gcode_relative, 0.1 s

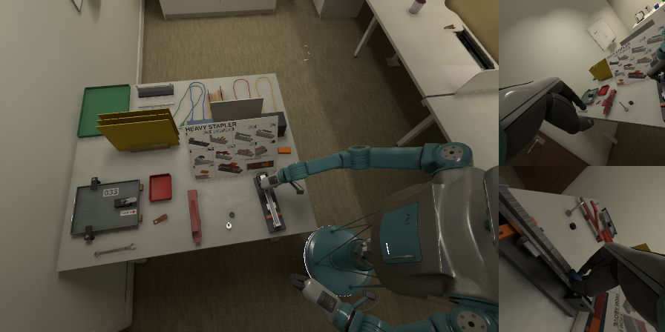R 627 -137 915, 12 -23 -97, 87 48 0, 2, tips 16 34 125, 16 58 126, 7 45 63. L 485 244 1202, 40 -15 -91, -85 31 -42, 10, tips 15 -29 124, 15 -64 125, 6 -43 74. Base. Camera 660 269 1966, 6 -42 -91, -97 -23 5

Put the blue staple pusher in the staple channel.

T1 G91 G1 X0.0 Y0.0 Z0.0 A0.0 B0.0 C0.0 S3.8
